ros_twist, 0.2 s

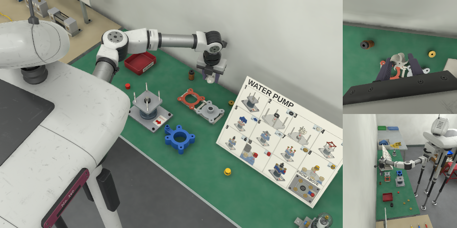R 850 -155 93, 14 3 -99, 11 -99 -1, 42. Base. Camera -206 -543 1250, 55 30 -78, 47 -88 -1

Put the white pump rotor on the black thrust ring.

twist: {linear: {x: -0.093, y: 0.062, z: 0.086}, angular: {x: 0.00, y: -0.02, z: 1.25}}
gripper: {position: 0.035}
cmd_vel: {linear: {x: 0.000, y: 0.000}, angular: {z: 0.00}}
